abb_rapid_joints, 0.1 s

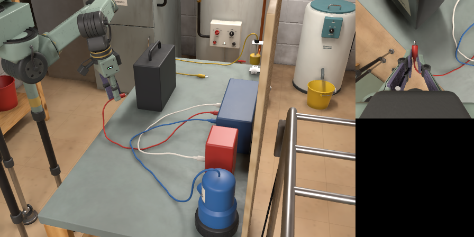R joints -69 105 63 136 68 101 61, 540 6 82, 11 12 -99, 74 -67 0, 12. Torso joints 599. Base. Camera 1032 -943 694, -24 79 -56, 96 27 -2
MoveAbsJ [-69.0,105.5,63.1,136.5,68.1,100.6,60.5], vmax, fine, tool0;
g_MoveTo 11.9;
Set_torso [598.5];
Set_base [0.0,0.0,0.0];

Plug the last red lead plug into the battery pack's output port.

MoveAbsJ [-76.2,105.0,61.1,138.1,67.6,99.4,74.8], vmax, fine, tool0;
g_MoveTo 0.0;
